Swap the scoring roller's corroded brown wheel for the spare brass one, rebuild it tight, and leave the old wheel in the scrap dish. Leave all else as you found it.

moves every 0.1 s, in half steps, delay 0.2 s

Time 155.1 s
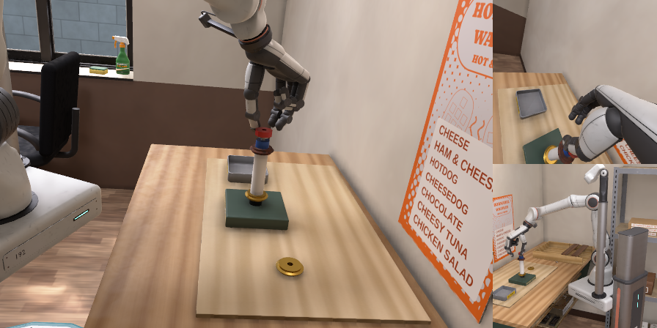C523 R516567469500600501576499565040t526536677i533598678m509598678r486557594l470555585e395477430

Rt498499500
R498502496t498501500
hold
Rt499504500i500496500m500498500
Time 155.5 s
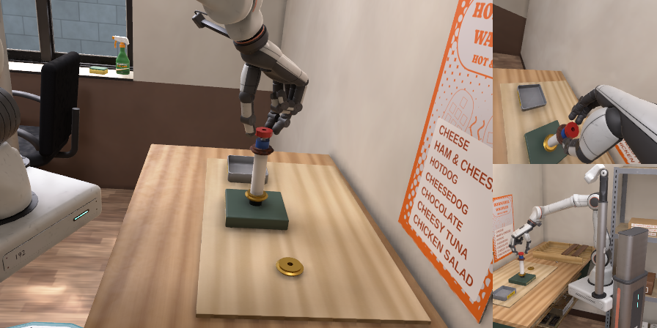C523 R516567464500600501576500565042t522534677i533598678m509598678r486557594l470555585e394477429

R497496497t500506500i500494500m500495500
Rt500506500i500494500
R499496499t500506500i500494500m500495500
Rt500501500i500499500m499500500
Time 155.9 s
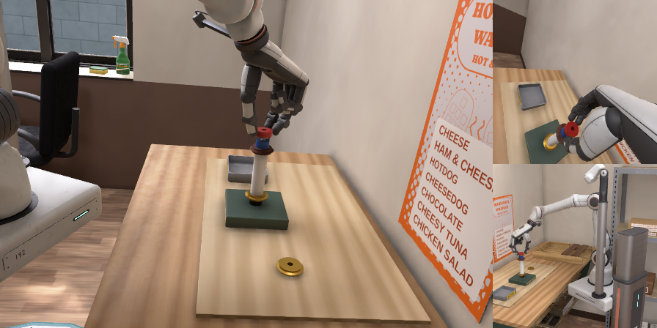C523 R515566463500600500576500565032t521540677i533593678m509594678r486557594l470555585e394477429

Rt501506498i500497499m499498499r500500499l500500499
Rt501512497i499494498m500496498r500500496l500500497
Rt501516496i499492498m500493498l501501496
R499498499500498500500t501514496r500500496l501501496
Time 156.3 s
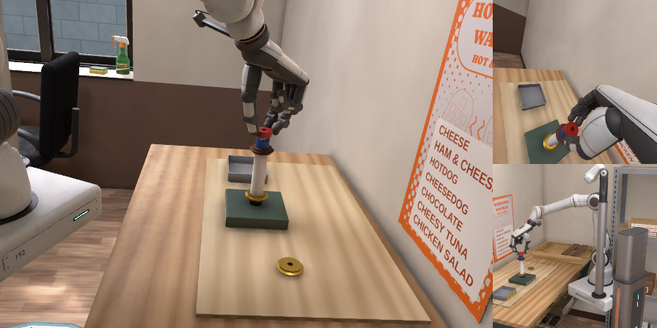C523 R516566463500600500576500565030t521541677i534592678m509593678r486557592l470555583e394477429

R499494499500484500500t502515496i499491497m500493498r500500496l501501496
R499490499501472499500r500500496
R499492499501480499500r499501496l500501497
Rr499501496l500501497
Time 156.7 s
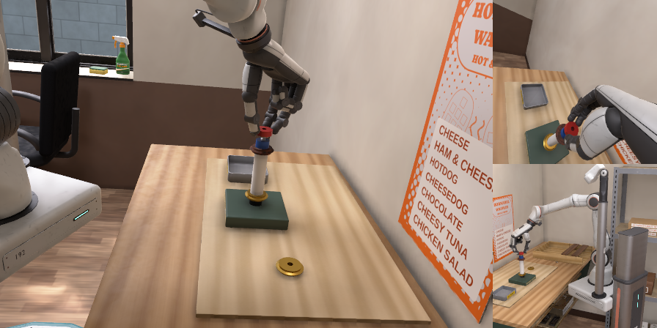C523 R516566463500600500568500573028t521542676i534591678m509592678r487557587l470557578e397477429

hold
Rr500501496l500501497
hold
hold
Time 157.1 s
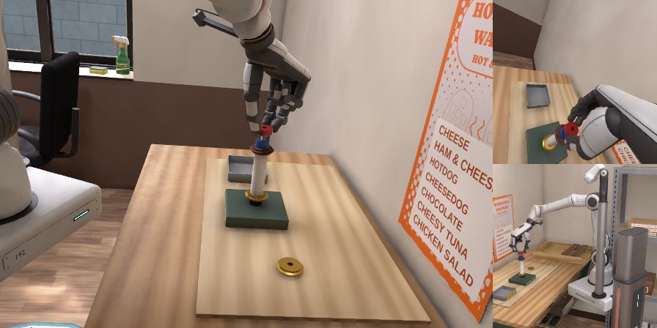C523 R516565463500600500566500575028t521542676i534591678m509592678r486558582l469558575e397477429

Rr500502499l500501499
R496500499
hold
R497498500r499502499
hold
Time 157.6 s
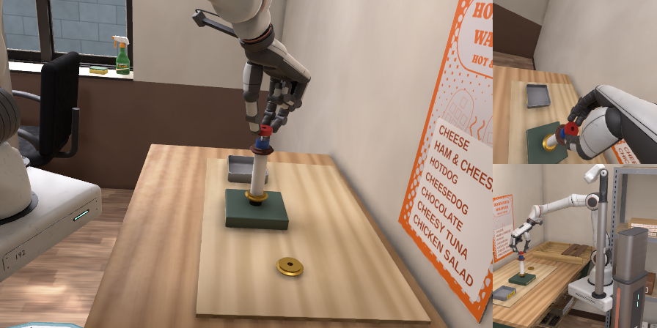C523 R515565463500600500566500575028t521542676i534591678m509592678r486560580l469559573e397477429

hold
R497484500
R500472500
R514468499500494500500
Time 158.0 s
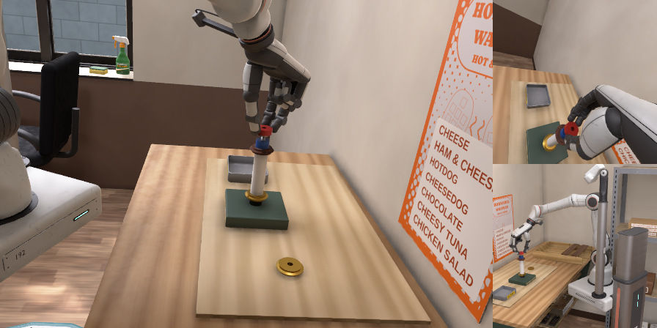C523 R515564463500600500566500575028t521542676i534591678m509592678r486561579l469559573e397477429

R531472499500488500500
R554492501500482500500
R567516502500478500500
R569546501501476501500
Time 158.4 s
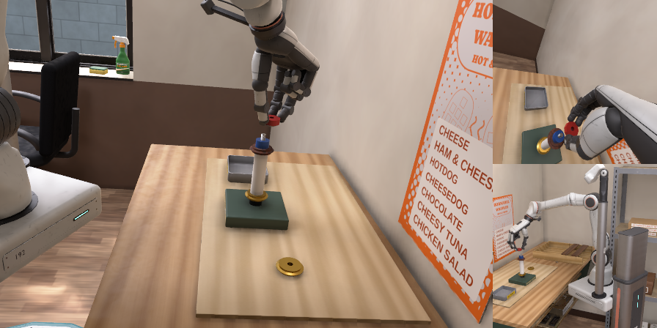C523 R522559464500600500560500580028t521542676i534591678m509592678r486561579l469559573e405479430

R564564502503474500500
R551578501501474499500
R538586500500474497500
R526592502501474499500
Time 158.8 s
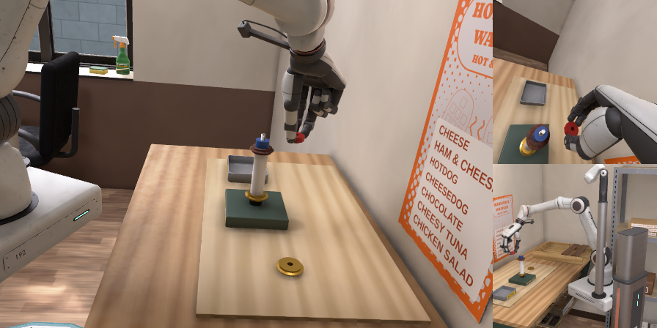C523 R537573465499600500543501590028t521542676i534591678m509592678r486561579l469559573e427487430

R518594501503474497500
R511594500503474497500
R508592500501474499500t503515496
R504588498500476500500
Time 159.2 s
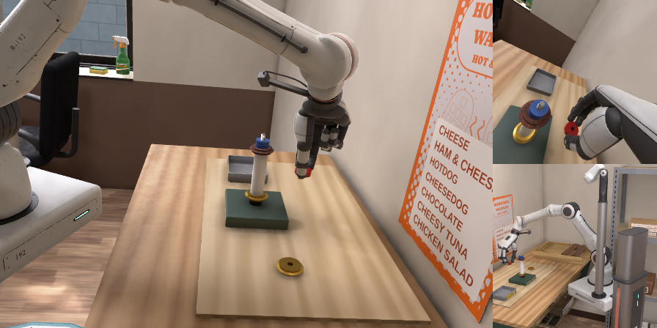C523 R542594465499600500523500597028t521542676i534591678m509592678r486561579l469559573e441498430

R501580499501478499500
R499560499
R496538499
R496520499499500499500
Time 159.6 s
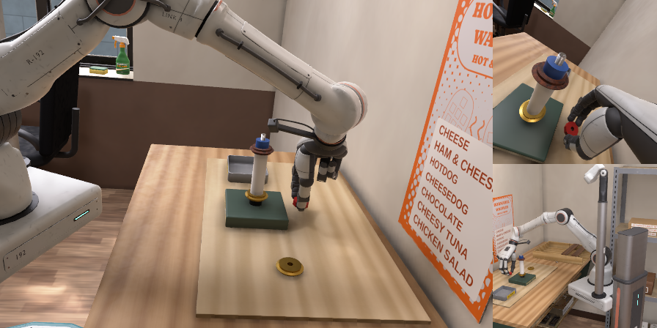C523 R543612465499600501508499600028t522542677i534591678m509592678r486561579l469559573e451507430

R499510499
R499504499
hold
hold
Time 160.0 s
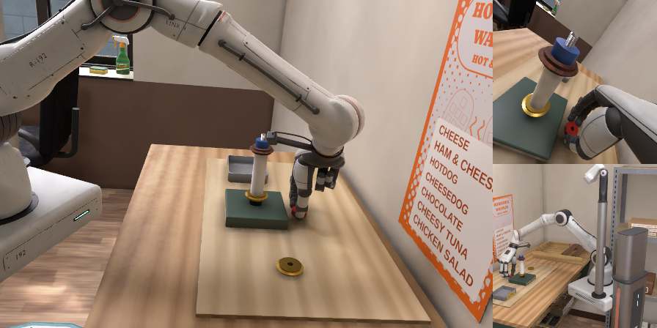C523 R543615465500600500508500600028t522542677i534591678m509592678r486561579l469559573e452508430

R497498500t501508498i499495499m500497499
R497496500t500499500i500499500m500499500
Ri500501500m500501500
Rt500499500i500502500m500502500
Rt500499500i500503500m500503500
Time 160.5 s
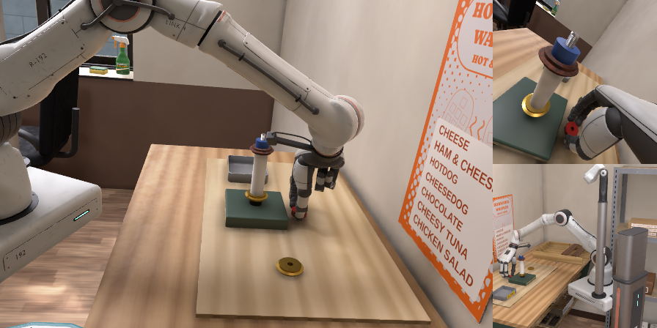C523 R543615465500600500508500600031t522540677i534592678m509592678r486561579l469559573e451508430

R499494499t500498500i500503500m500503500
R499476499t500492500i500508500m500508500r500498505l501498503
R499454499500502500500t500491500i500508500m500508500l500498504
R496438499500514500500r500496506l501497508
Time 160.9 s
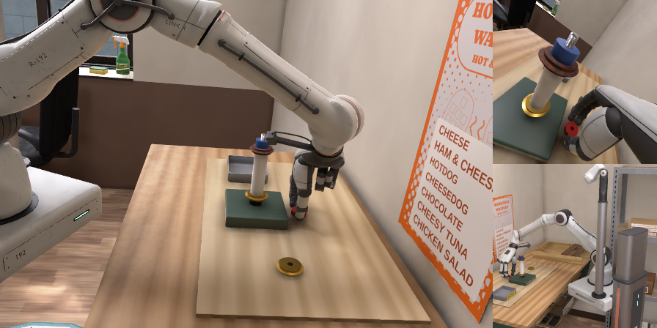C523 R543614465500600500508500600036t522538677i534596678m509596678r486561580l469559573e451507430

R496428499500526500500r500498507l501499505
R494424497500532500500t500499500r500499506l501500504
R493422499500534500500r500501505l501500502
R489422498500534500500i499500500r500500503l500500502
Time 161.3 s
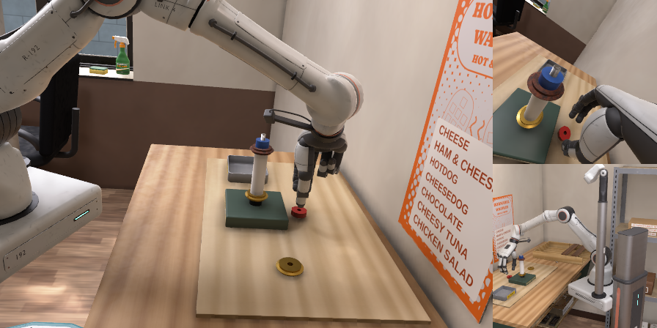C523 R543601465500600500521500598051t522530677i534603678m509603678r486557589l469556580e442499430

R486422498500532500500r500500503l500500502
R483424498500532500500
R479424499499534499500l501499501
R472426498499534499500l501499501
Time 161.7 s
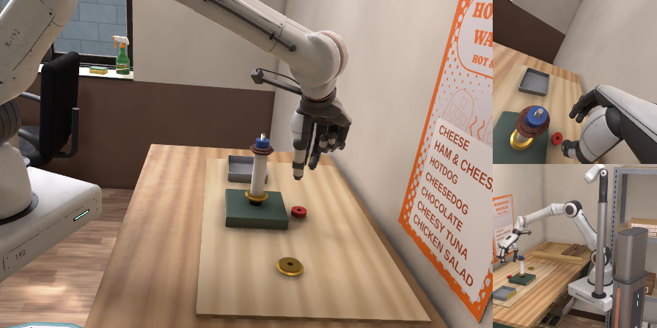C523 R540584465500600501546499589052t522530677i533603678m509603678r486557593l469556583e429489430

R467428497499532501500
R463432496499532501500
R455438496500534500500
R442448495500534500500
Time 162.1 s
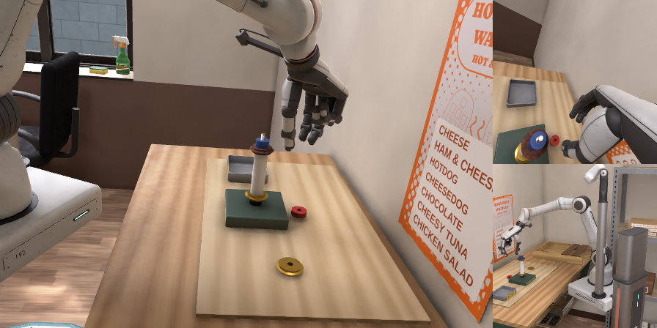C523 R535568464500600501568500574052t522530677i533603678m509603678r486557594l470555584e413481430

R435458494499532501500
R436480496499530501500
R443500497499526501500
R462510497499516501500
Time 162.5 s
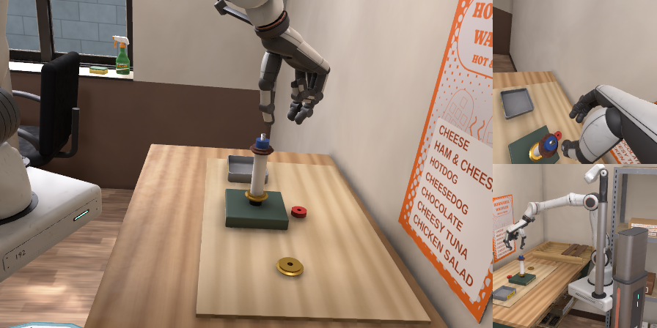C523 R522558464500600501584499554052t522530677i533603678m509603678r486557594l470555584e394477430

R483510498499508501500
R494508497499504501500
R496506499499502501500
hold
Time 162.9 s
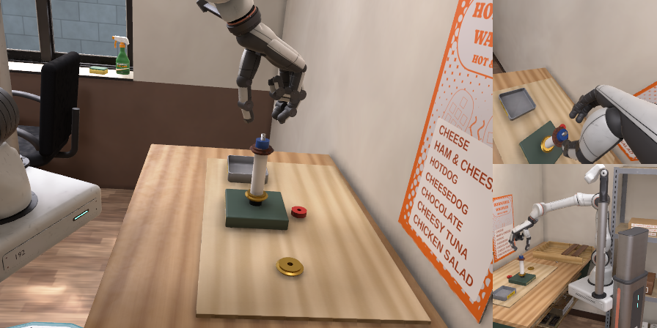C523 R516560464500600501590499544052t522530677i533603678m509603678r486557594l470555584e388476429

hold
hold
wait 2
R500516497t500505500i500495500m500495500
R503534497
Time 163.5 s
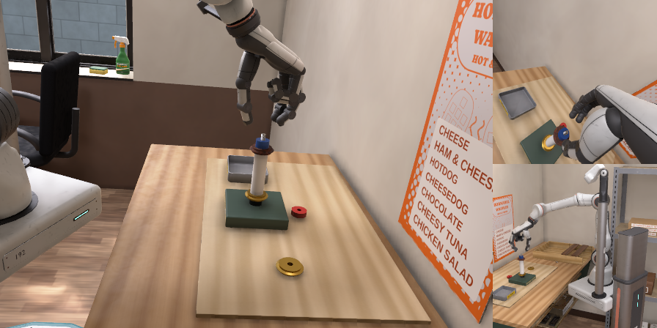C523 R515561464500600500590500543052t522530677i533603678m509603678r486557594l470555584e388476429

R503544497t499505500i500495500m500495500
R500540497t499504500i500495500m500495500
R497532497t500504500i500495500m500495500
R497518497t500504500i500494500m500495500
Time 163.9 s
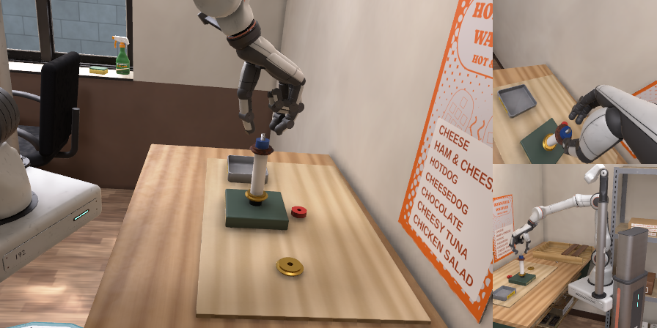C523 R516568463499600500590501543041t521535677i533597678m509598678r486557594l470555584e391476430

R499508499t500505500i500494500m500495500
R499502499t500505500i500494500m500495500
Rt500505500i500494500m500495500
Rt500505500i500494500m500495500
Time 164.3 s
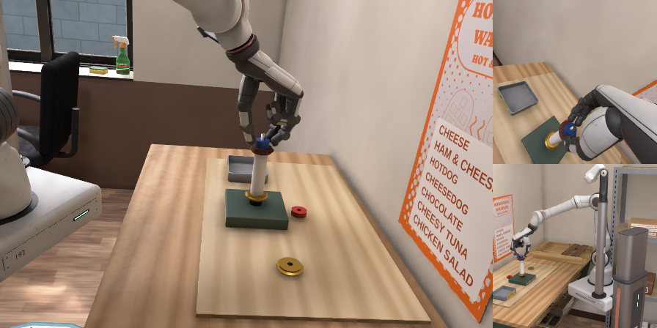C523 R516572463500600500590500543028t521541677i533589678m509591678r486557594l470555584e391476430

Rt500501500i500500499m500495500
Rt500503499i500497499m500499499
Rt501509497i499494498m500497498r500501497l500500498
Rt501512497i499493499m499496498r500500496l501501496
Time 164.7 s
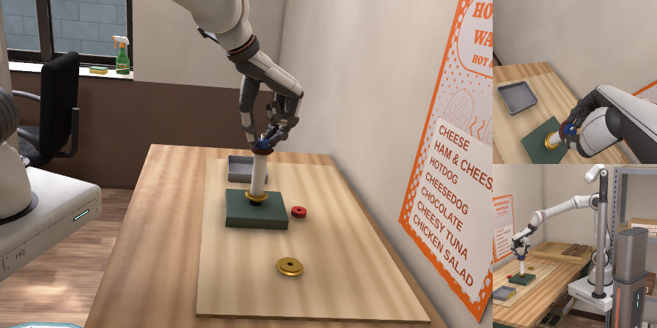C523 R516572463500600500590500543022t521543677i534587678m509587679r486557594l470555584e391476430

Rt501510497i499494498r500500496
Ri499493498m500495498r500500496l501501496
Rr500500496l501501497
Rt500510498r500501496l501501497
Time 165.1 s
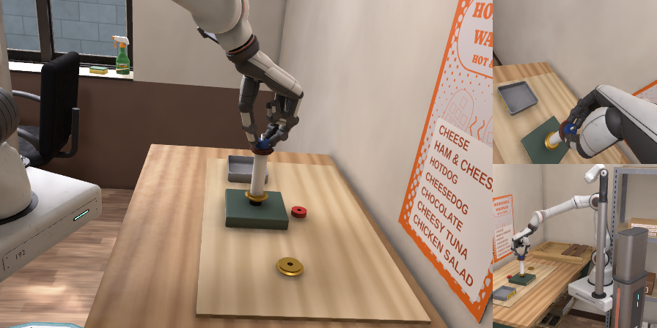C523 R516572463500600500590500543020t522545676i534586678m508586678r486557590l470556580e391476430

Rr500501496l500501497
hold
Rt501510497r500501496l500501497
R500498497
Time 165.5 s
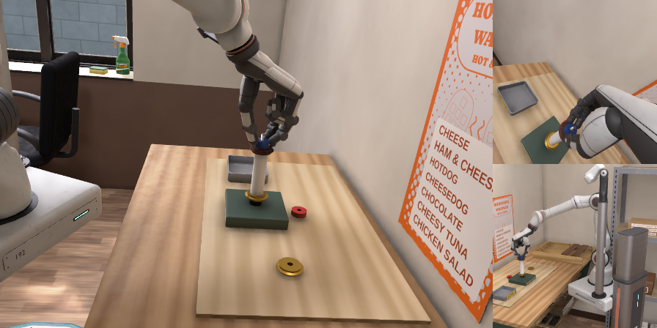C523 R516572463500600500590500543020t521545677i534585678m509586677r486558585l470558576e391476430

Rr499501497l500501497
hold
Rr499502498
hold
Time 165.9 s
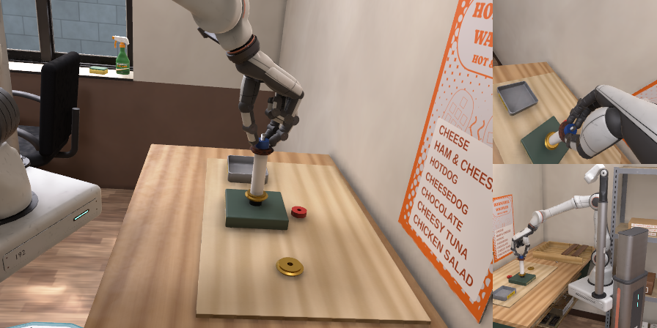C523 R516572463500600500590500543020t521545676i534585678m509586677r486559580l469559572e391476430

R497488497
R497470497
R497456497
R499450499
R505458488
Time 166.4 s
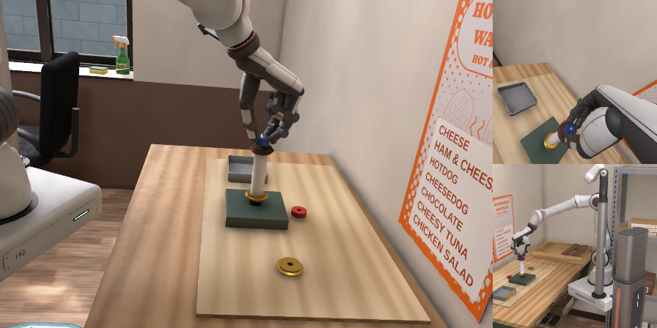C523 R516568463500600500590500543020t521545676i534585678m509586677r485560580l469559572e390476429

R517474472
R535502453t502511497r500501499
R547534440
R550560434t502512497i498493498
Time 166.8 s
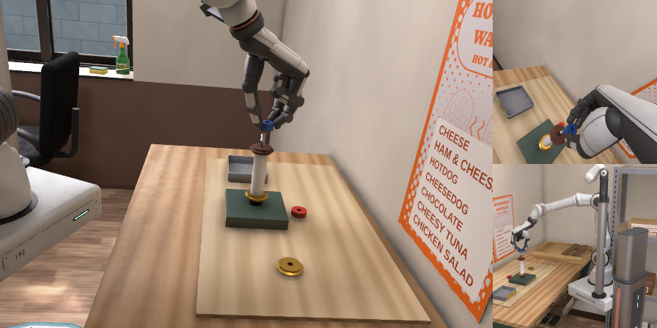C523 R519561459500600500590500543020t521545676i534585678m509586677r485560580l469559572e392477429

R543576439t501513497i498492498m499495498
R535586450t501515496i498491497m499494497
R527596459m500494498
R520600469
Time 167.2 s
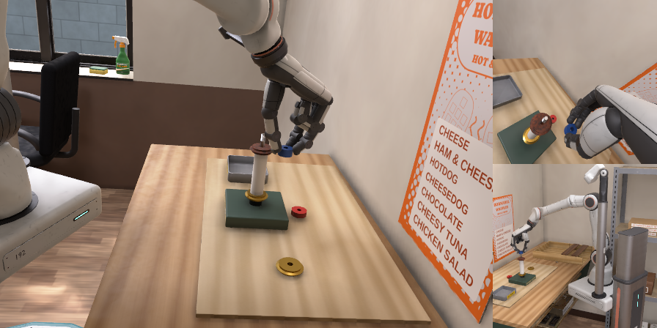C523 R529575446499600500590501544019t522545676i534585678m509586677r486561579l469559572e406479428

R513604477
R508600486
R502596491
R500580497
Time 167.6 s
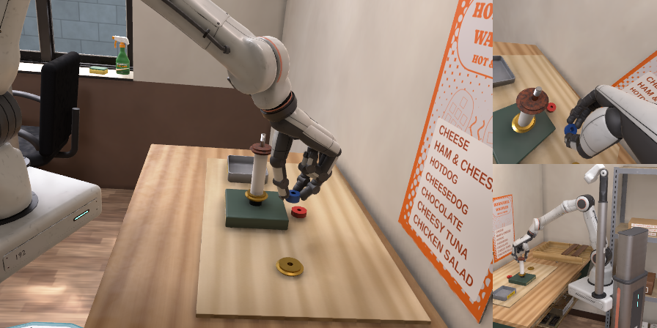C523 R534598440498600500590501543019t521545676i534585678m509586678r486561579l469559572e419484426

R497556500
R496532502
R496516502
R497508500t501510497i499494498m500496498
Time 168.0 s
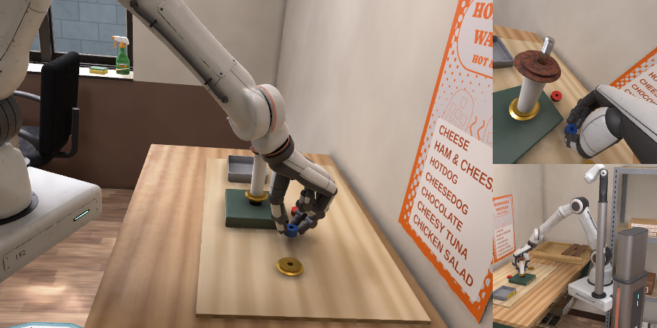C523 R535614439499600500590501543019t521545676i534585678m509586678r486561579l469559572e426487426

R499502499500500497500
hold
hold
hold
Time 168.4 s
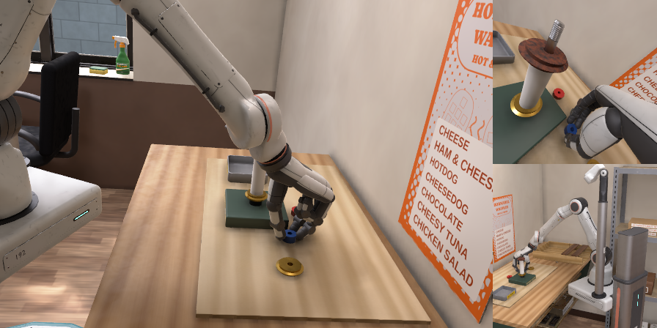C523 R535615439500600500590500543019t521544676i534585678m509586677r486561579l469559572e426487426

R497498500
hold
R496498502
hold
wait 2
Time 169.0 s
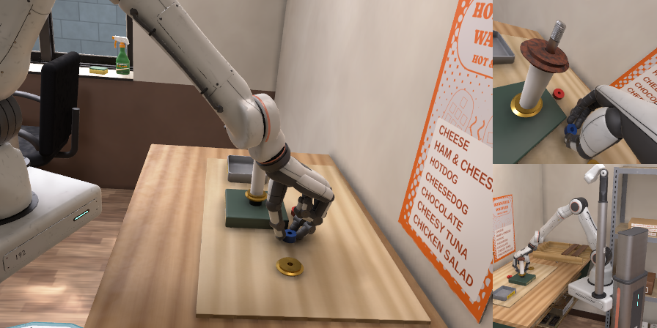C523 R535615439500600500590500543019t521544676i534585678m509586677r486561579l469559572e426487426

Rt501505499i499497499m500498499
R499496499t500499500i500499500m500499500
Ri500501500m500501500
R497496500t500499500i500502500m500502500
Rt500499500i500503500m500503500
R497494500t500497500i500503500m500503500
R497476497t500495500i500507500m500506500r500498505l501498505
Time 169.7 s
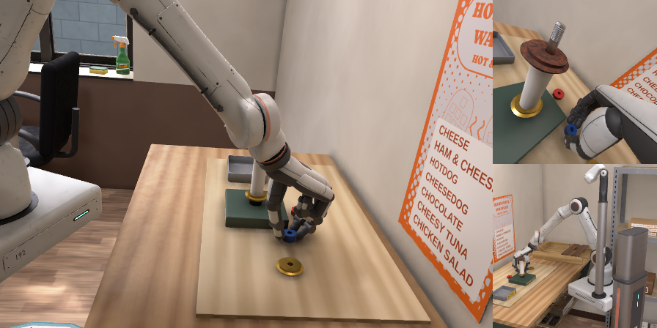C523 R535615439500600500590500543023t521542676i534587678m509588677r486561579l469559572e426487426

R497458497t500497500l500498504
R499450499t500499500r500496506l501498508
R499456499r500498507l500499505
R499472499r500499506l500500503
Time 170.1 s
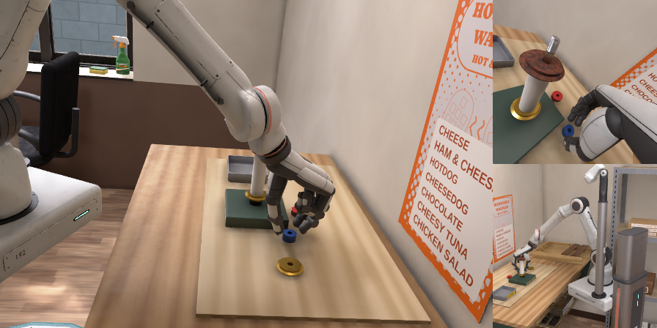C523 R534609439501600500590500543034t521538676i534594678m509594677r486559584l469557576e422485426

Rr500501505l500500502
Rr500500503l501500502
Rr500500503l501500502
Rl501500502
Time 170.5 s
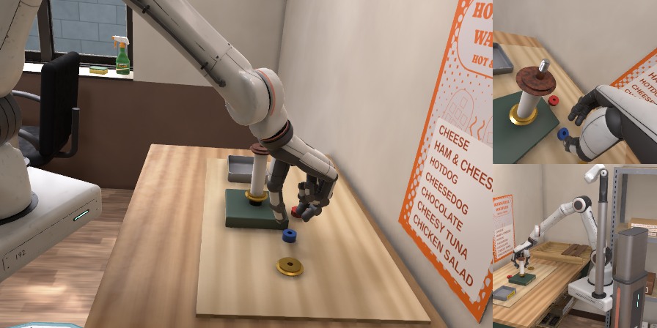C523 R534605439500600500590500543034t521539676i534594678m509594677r486557591l469556581e420484426

Rt500494502i499508502m499495497
Rt500478503i496526503m498478480l500499501
Rt500462502i494541501m498471457l500499501
Rt501460498i491541496m501475445
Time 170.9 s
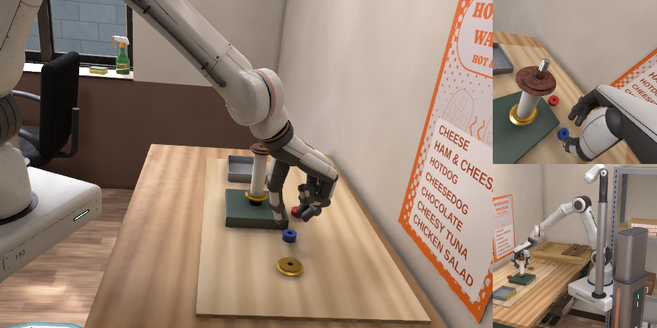C523 R534605439500600500590500543044t521530679i533606681m508584670r486557594l470556584e420484426

Rt501468495i492526494m501490458
Rt500483496i494511496m501500476
Rm501501489
Ri499501500
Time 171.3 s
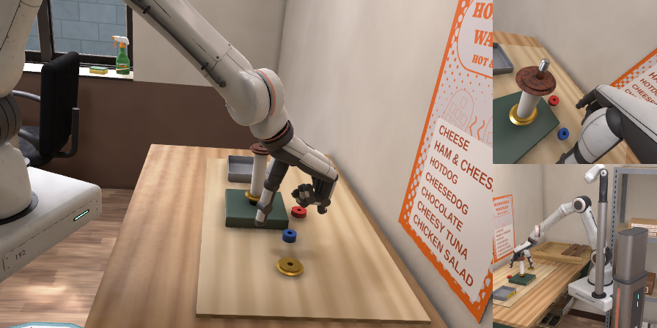C523 R534605439500600500590500543097t522486676i523647676m508561611r486557594l469555584e420484426

Rm500500498
hold
hold
R496488502501500496500t500510502i499488502
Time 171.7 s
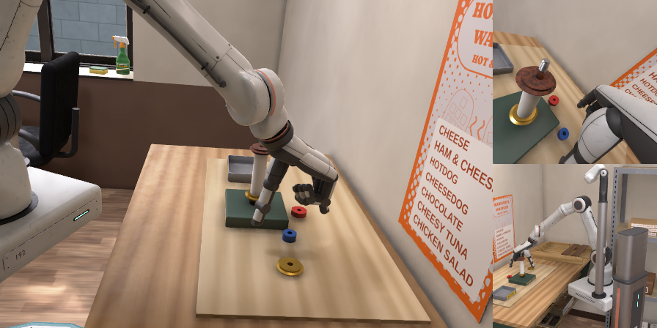C523 R534605439500600500590500543100t521484675i522649676m509562606r486557594l469555584e420484426

R493480502504500490500t500516502i499483502
R492474503504500484500t500514501i500485501
R487474505504500484500t500510500i500489500
R488472508504500484500t500509500i500489500
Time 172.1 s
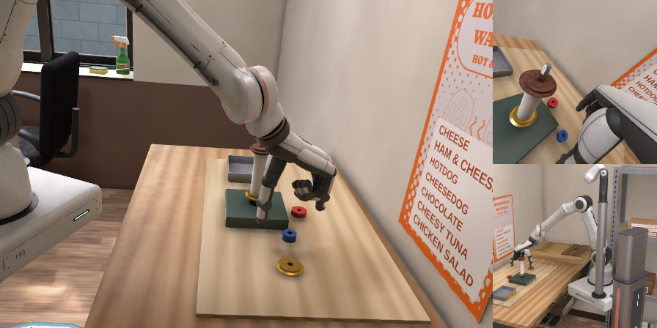C523 R534601440507600502590493543076t521499677i521632678m508562606r486557594l469555584e416482426

R488474508503500481500t500510500i500489500
R485476511505500483500t500510500i500489500
R485476511505500483500t500509499i500489494
R485476511505498483500t500509500i501488487
